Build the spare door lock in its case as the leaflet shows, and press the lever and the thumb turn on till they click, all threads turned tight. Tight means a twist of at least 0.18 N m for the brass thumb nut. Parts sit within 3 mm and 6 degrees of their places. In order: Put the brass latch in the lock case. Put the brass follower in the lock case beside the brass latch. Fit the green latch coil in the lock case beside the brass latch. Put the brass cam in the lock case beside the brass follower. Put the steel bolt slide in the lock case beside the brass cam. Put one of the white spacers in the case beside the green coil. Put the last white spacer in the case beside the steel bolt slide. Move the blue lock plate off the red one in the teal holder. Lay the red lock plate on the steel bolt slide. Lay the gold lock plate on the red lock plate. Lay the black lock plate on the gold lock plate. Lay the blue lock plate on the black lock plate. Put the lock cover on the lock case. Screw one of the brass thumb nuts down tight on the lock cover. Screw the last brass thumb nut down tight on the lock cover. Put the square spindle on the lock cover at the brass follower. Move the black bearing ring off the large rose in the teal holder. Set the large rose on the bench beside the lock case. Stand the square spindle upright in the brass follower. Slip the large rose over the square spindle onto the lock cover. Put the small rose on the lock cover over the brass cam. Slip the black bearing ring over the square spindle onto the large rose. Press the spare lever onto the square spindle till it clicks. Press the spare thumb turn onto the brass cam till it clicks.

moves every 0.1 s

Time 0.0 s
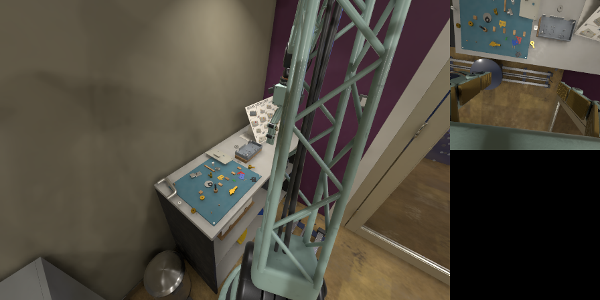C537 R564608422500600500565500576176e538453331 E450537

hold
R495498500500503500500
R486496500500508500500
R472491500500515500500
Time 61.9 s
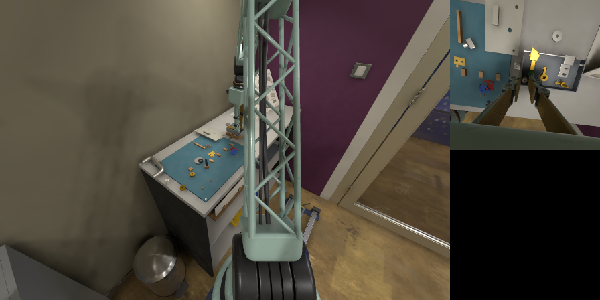C539 R520635470499600501562500579022e520476378 E447539

R480482480500502500500
R468483469500502500500
R459487460499503500500
R455490454499503500500
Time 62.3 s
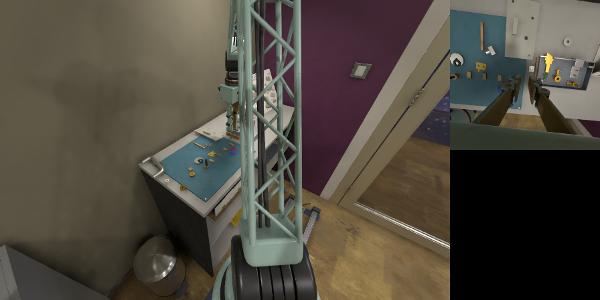C539 R508628458499600502564499576022e514468366 E447539

R454493454499503500500
R454495454498504501500
R454497455498504501500
R454498454498504501500
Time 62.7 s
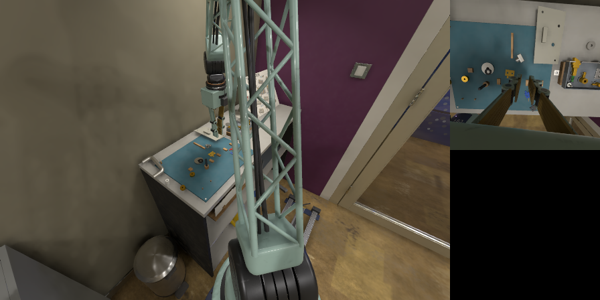C539 R488625438501600502569498573022e504460352 E447539

R454499454498503501500
R454501454497503502500
R453502454497504502500
R453504454498504502500
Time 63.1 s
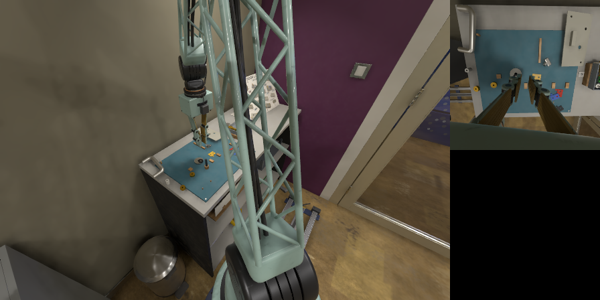C539 R467625419501600502573498569022e495456340 E447539

R453504453498504502500
R454506455498504502500
R454508455497503502500
R455511455497503502500
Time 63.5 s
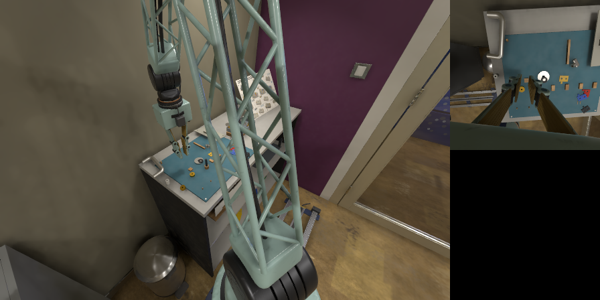C539 R447628399502600502576497565022e486454331 E447539

R456514457498503502500
R464518464498503502500
R473520474
R485519486497501502500
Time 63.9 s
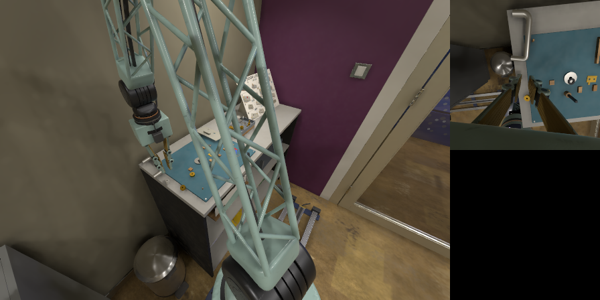C539 R431635384502600502579497561022e475456328 E447539

R494517495
R500511500
R500506500499500502500
hold
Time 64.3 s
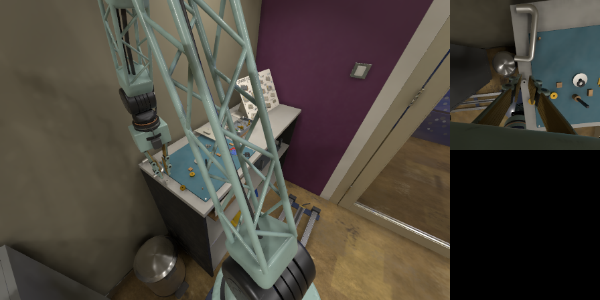C539 R430640382501600500579499561022e472458332 E447539

hold
hold
hold
hold
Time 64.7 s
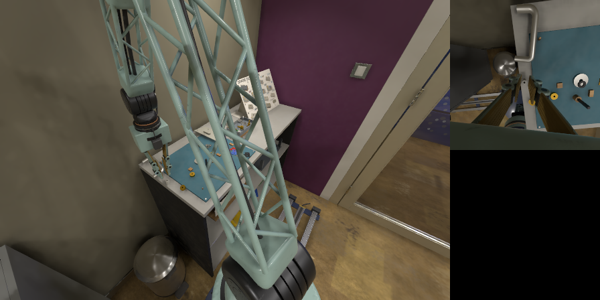C539 R430640382500600500579500561022e472458332 E447539

R503503497500500500504
R505507494
R505511494
R503512497
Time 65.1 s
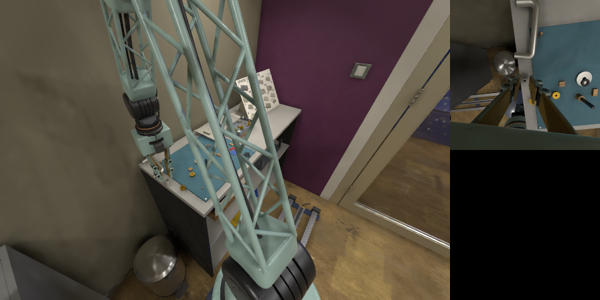C539 R432644380500600500579500561026e472458333 E447539

R501510499
R500507500
R500505500
R500503500
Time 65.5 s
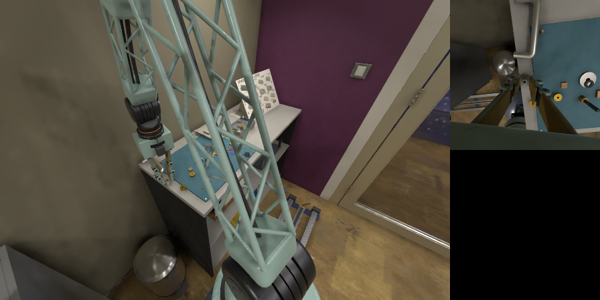C539 R432647380500600500579500561025e470460335 E447539

hold
hold
R500500500500500500486
hold
hold
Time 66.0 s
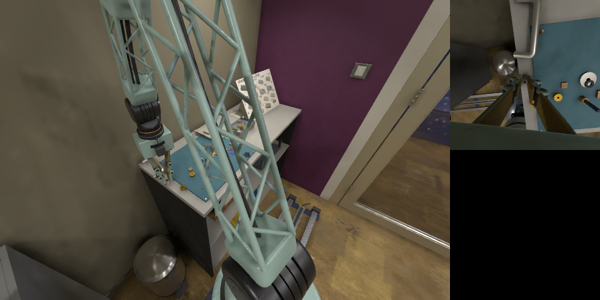C539 R432647380500600500579500561017e470460335 E447539

hold
R500501500500500500494
hold
hold
hold
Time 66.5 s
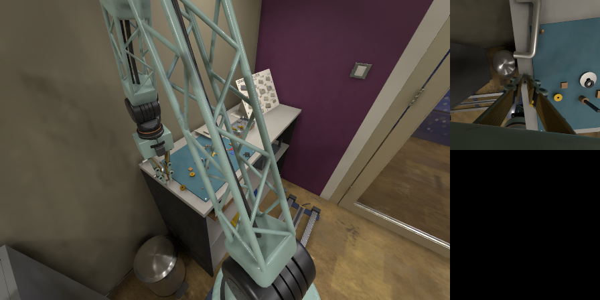C539 R432647380500600500579500561015e470460335 E447539

R500491500
R502480503
R509469512500501500500
R517465524500502500500
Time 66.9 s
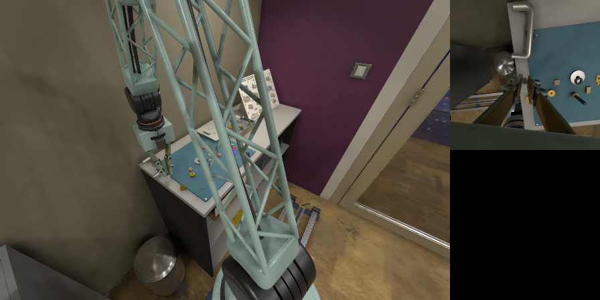C539 R434637384500600501580500560015e475456331 E447539

R527466537499503500500
R534471547500503499500
R539477553500503498500
R540482553501503498500
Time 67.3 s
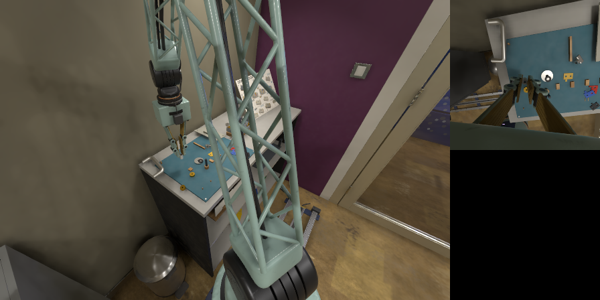C539 R449625404498600498582502557015e488454333 E447539

R540486554502503498500
R540488555502503498500
R541489556502504498500
R541492556502504498500
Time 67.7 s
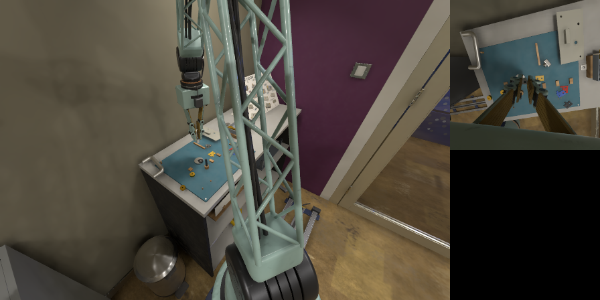C539 R467619427498600498585503553015e496457342 E447539

R541493556502503498500
R541494556502503498500
R541496556502504498500
R541497556503504498500
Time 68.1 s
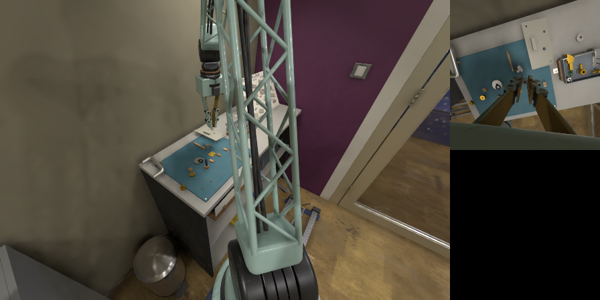C539 R482617448498600498587502549015e503462356 E447539

R541498556502503498500
R542499556502503498500
R542501557502503498500
R541502557502503499500
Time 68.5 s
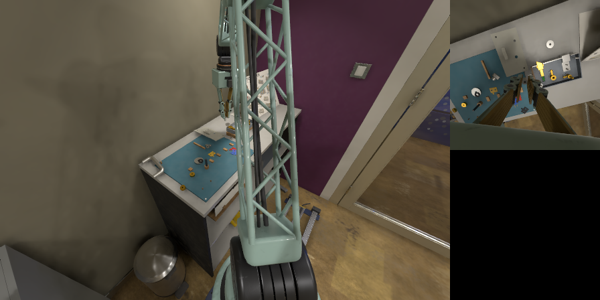C539 R503615475499600498590502545015e511472372 E447539

R541504557503503499500
R541506556503503499500
R541508556503503498500
R540512555502503498500
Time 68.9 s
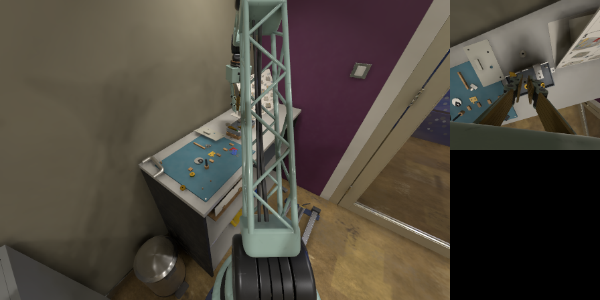C539 R520618498499600498591501540015e519485389 E447539

R536517549502503499500
R530520540503503499500
R518520525
R508518512
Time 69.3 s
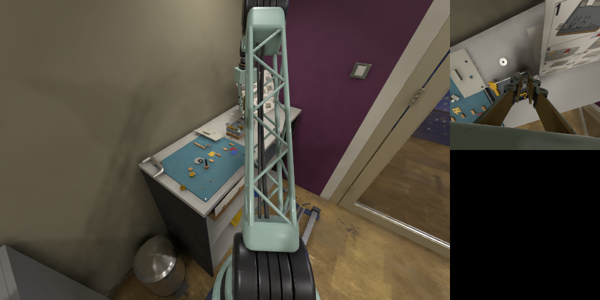C539 R531624512499600498593502537015e526500402 E447539

R502513503
R500507500
R500503500
hold
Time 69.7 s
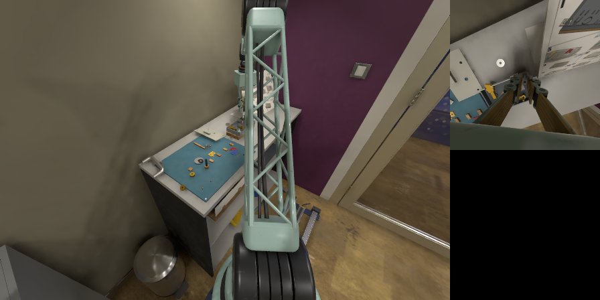C539 R531628513500600501593500538015e525501402 E447539

R500501500
hold
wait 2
R500501500
R500502500
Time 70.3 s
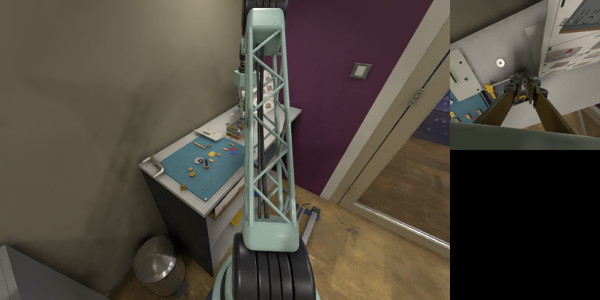C539 R531628513500600500593500538015e526501403 E447539

R500504500
R500505500
R500506500
R500506499
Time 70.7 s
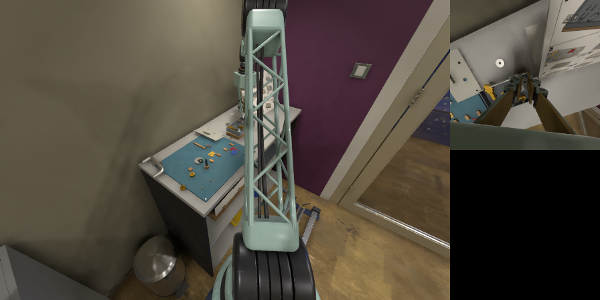C539 R531630513500600500593500538015e526502403 E447539

R500506499
R500506500
R500506500
R500506500
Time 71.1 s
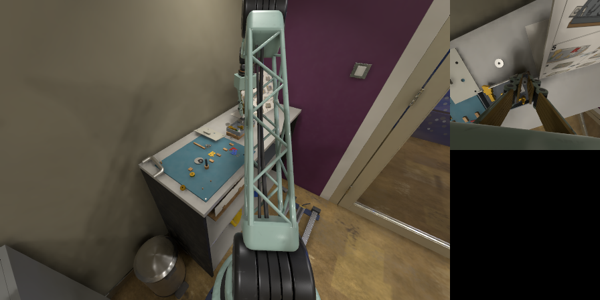C539 R531633513500600500593500538015e526502404 E447539

R500505500
R500506500
R500506500
R500506500
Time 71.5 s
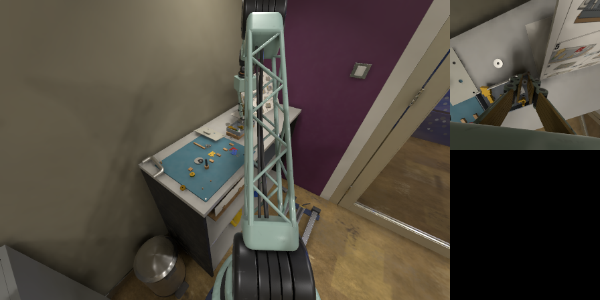C539 R531636513500600500593500538015e526503404 E447539

R500505500
R500505500
R500504500
R500502500
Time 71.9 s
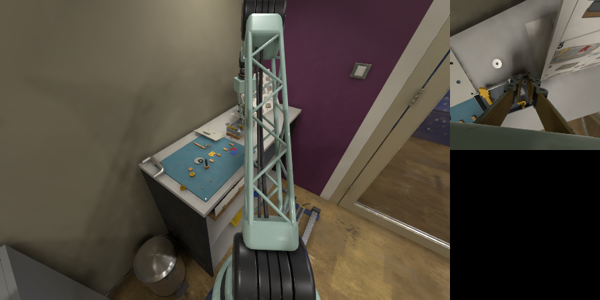C539 R531638513500600500593500538015e526504405 E447539

hold
hold
R500500500500500500511
R500499500
R500493500
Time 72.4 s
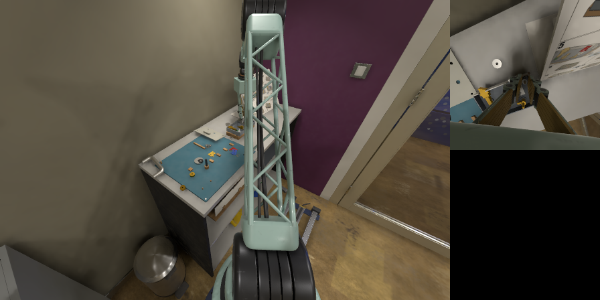C539 R531638513500600500593500538024e526504405 E447539

R499486498500501500500
R497483488500503500500
R494485476500505500500
R490487460500508500500
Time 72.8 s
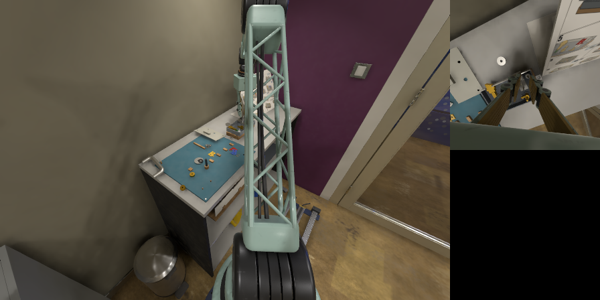C539 R530632507500600501594500534026e525497400 E447539

R487489447500511500500
R486493440499513499500
R486496439498513499500
R485499439498513500500
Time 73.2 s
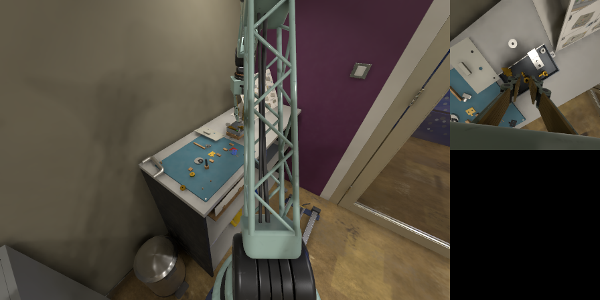C539 R524629483501600503599498516026e521480382 E447539

R486500438498513500500
R486503438497513500500
R485506439497513500500
R485510441497513500500
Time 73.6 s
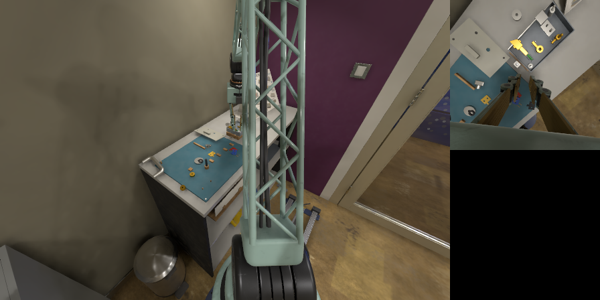C539 R517630456502600503600498496026e517467366 E447539

R486512443497512501500
R490516455497510501500
R493519469497507500500
R496519484497504500500
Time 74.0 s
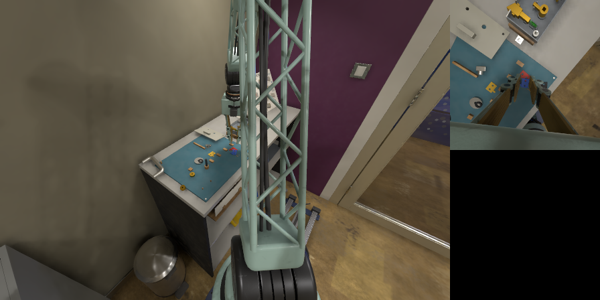C539 R512637437502600502598498481026e515463358 E447539

R499515495
R501509500
R500505501
R500502500
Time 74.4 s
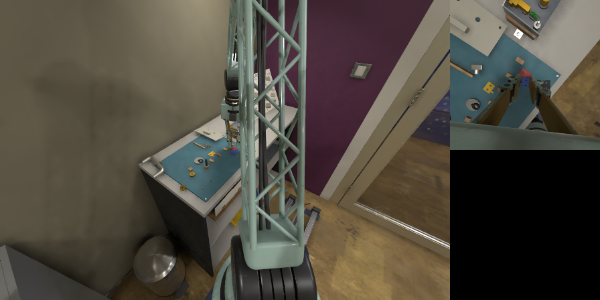C539 R512641435502600500598498480026e514465361 E447539

hold
hold
hold
hold
R499503493500500500520
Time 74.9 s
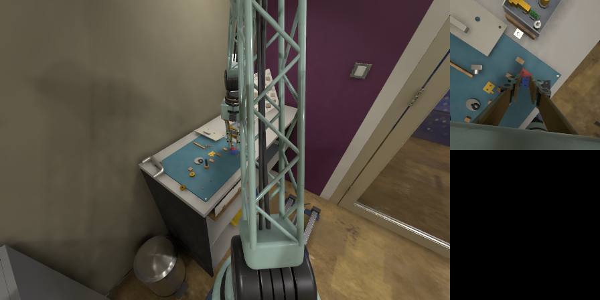C539 R512641435502600500598498480026e514465362 E447539

R498505487
R497506485
R497507487
R498509491
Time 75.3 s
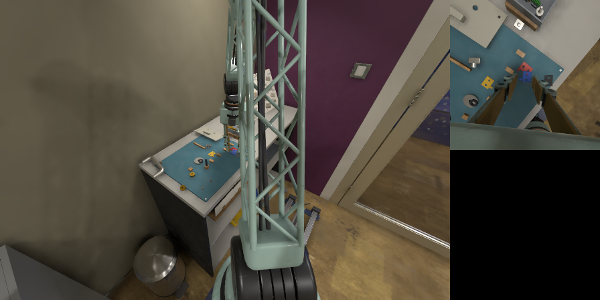C539 R511644430502600500598498480046e514464360 E447539

R499510495
R500509498
R500507500
R500504500
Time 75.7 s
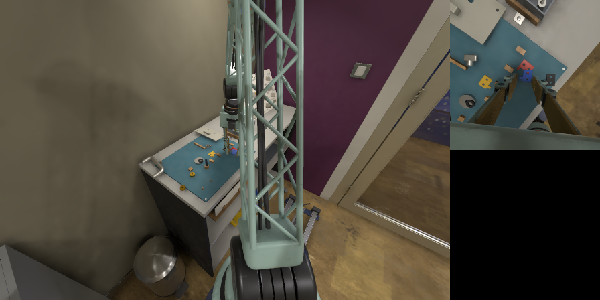C539 R511648428502600500598498480046e513465363 E447539

R500502500
R500501500
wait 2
R500501500500500500486
hold
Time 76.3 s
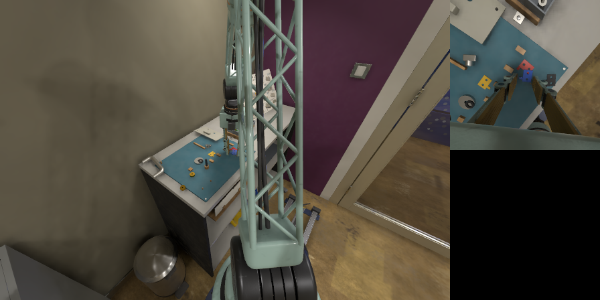C539 R511648428502600500598498480046e513466363 E447539

hold
hold
R500501500500500501494
hold
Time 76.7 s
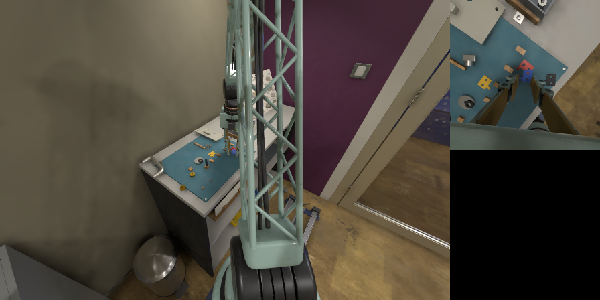C539 R511648428502600500598498480035e513466363 E447539

hold
hold
R500493500500499500500
R499486501500496500500
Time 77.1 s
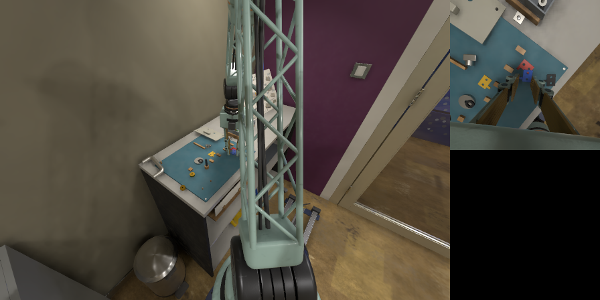C539 R511648428502600500598498480035e514465362 E447539

R496483507499488500500
R492485514497480500500
R489489520496475500500
R488492523496473500500
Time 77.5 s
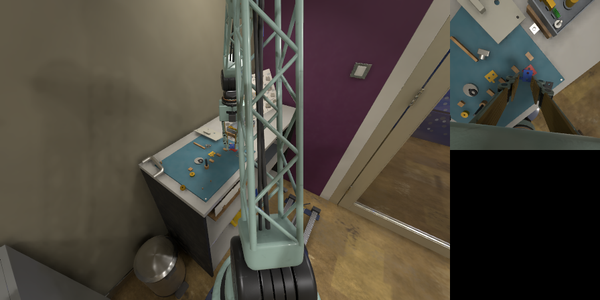C539 R508641432502600497600498502035e512465362 E447539

R488497524497471499500
R487498524497471499500
R487500524498471499500
R487503524498472499500
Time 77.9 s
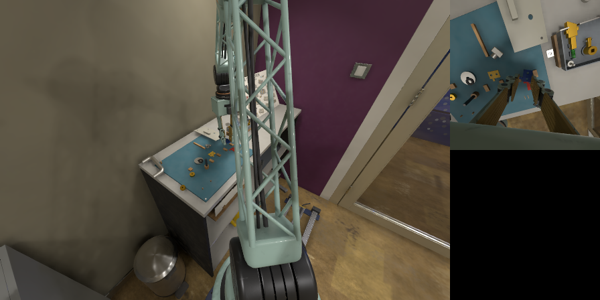C539 R503639443506600493589498545035e507470369 E447539

R489507520499476499500
R492510516500481498500
R496511508501489499500
R498510503501496500500
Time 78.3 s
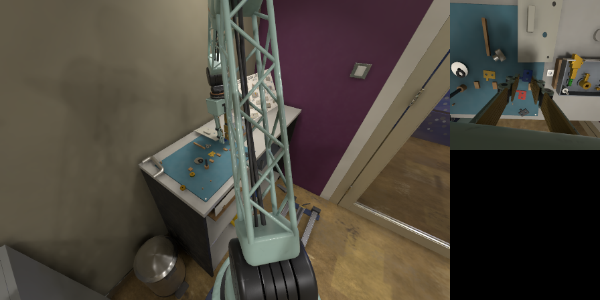C539 R499643451511599492569498572035e503475376 E447539

R500507500
R500504500
hold
hold
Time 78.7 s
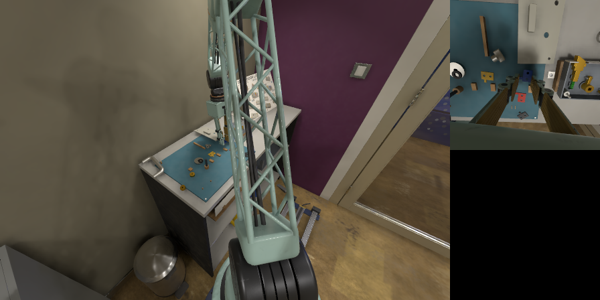C539 R499646451510599493568498573035e503476377 E447539

hold
R500502500
R500504500
R500505500
R500505499
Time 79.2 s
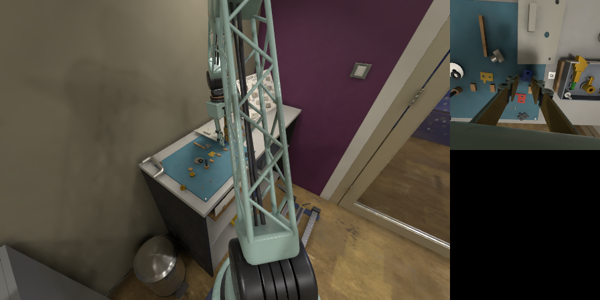C539 R499647451510599493569498573035e503477377 E447539

R500506500
R500506500
R500505500
R500500500
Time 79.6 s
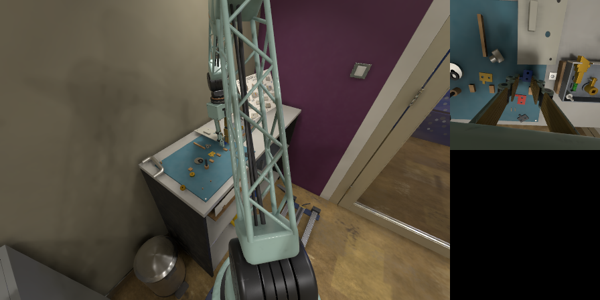C539 R499648451509599493568499573035e503477378 E447539

hold
hold
hold
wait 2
R500500500500499500510
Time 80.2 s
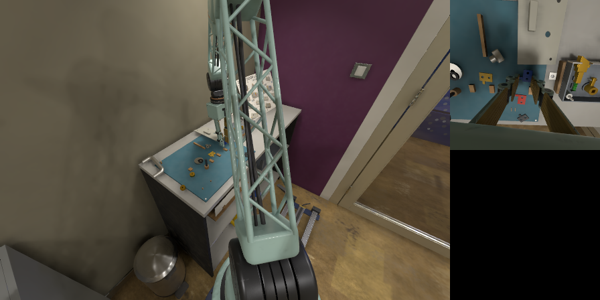C539 R499648451510599493569498573035e503477378 E447539

R500500500500499500507
R500500500500500500500
hold
R500497500
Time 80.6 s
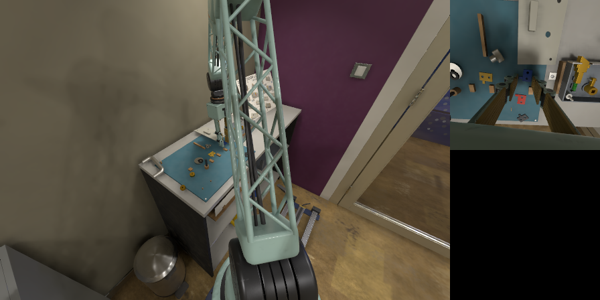C539 R499648451510599493568498573042e503477378 E447539

R499489501
R501481498501500502500
R508477491503500504500
R516479483504500506500
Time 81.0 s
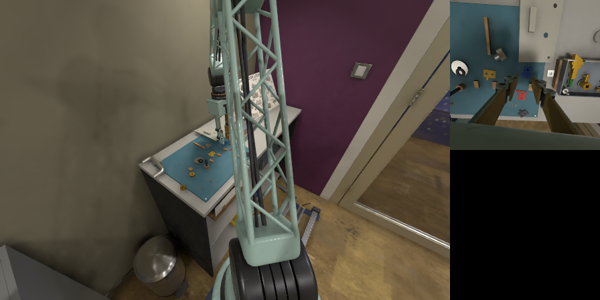C539 R500641450508600495568498573042e505472372 E447539

R520489478504500506500
R519500480503500505500
R511508488501500503500
R504511496
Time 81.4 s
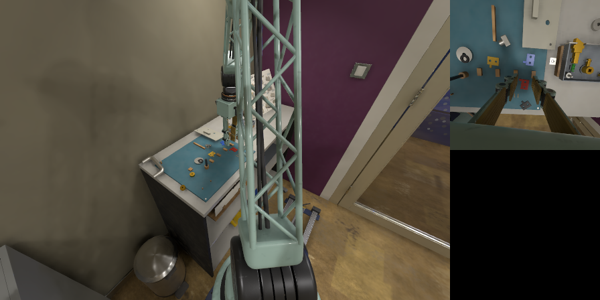C539 R507640442500600501568499573042e513466364 E447539

R500510500
hold
R500501500
hold
